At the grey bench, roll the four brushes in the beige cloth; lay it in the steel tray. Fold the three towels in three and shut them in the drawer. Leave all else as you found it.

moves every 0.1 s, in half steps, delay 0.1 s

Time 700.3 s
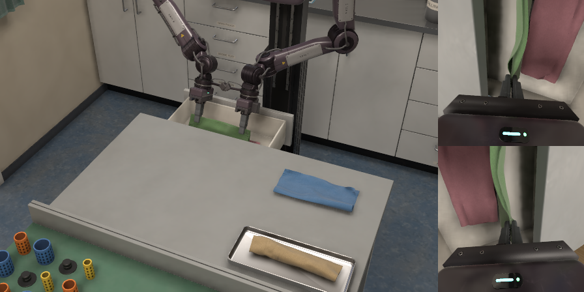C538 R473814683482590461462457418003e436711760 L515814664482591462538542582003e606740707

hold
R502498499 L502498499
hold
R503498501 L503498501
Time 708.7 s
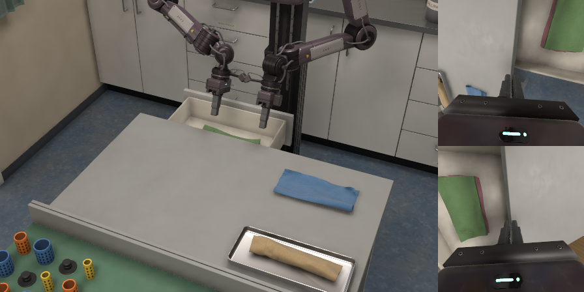C538 R490793664482591462462458418005e444719747 L532793645482591462538542582004e621737707

B500522500
B500533500
B500543500
B500551500
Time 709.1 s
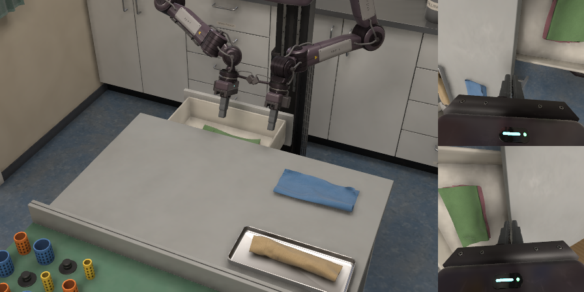C538 R499793660483591462462458418005e452719744 L541793641482591462538542582004e629737703

B500556500
B500559500
B500560500
B500558500
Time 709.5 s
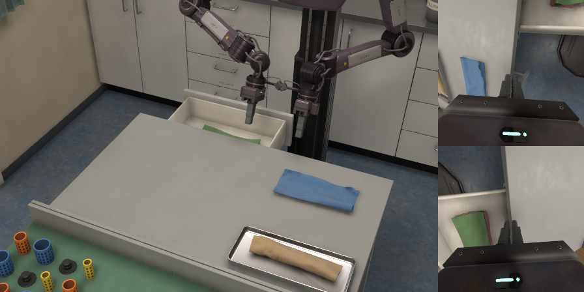C538 R523793649482591462462458418005e473719734 L564793630482591462538542582004e651737693

B500554500
B500549500
L497498504 B500541500
B500531500
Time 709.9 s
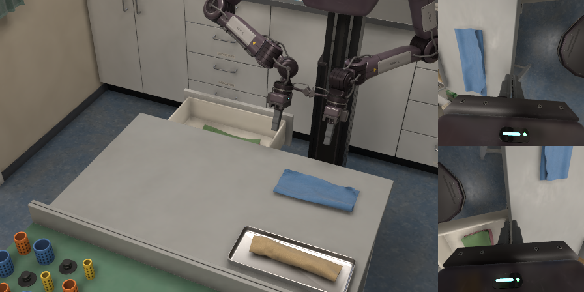C538 R544793639482591462462458418005e495719724 L586793620482591462538542582004e673737683

B500520500
B500510500
hold
R497500504
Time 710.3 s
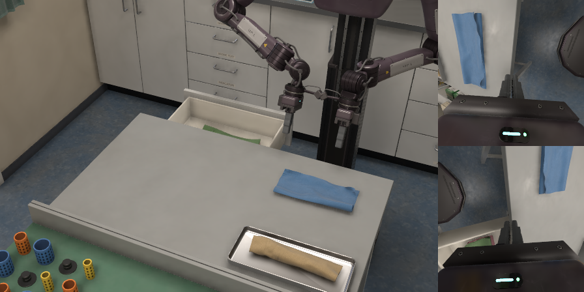C538 R551793636482591462462458418005e504719720 L593793617481591462538542582004e682737678

hold
hold
hold
hold
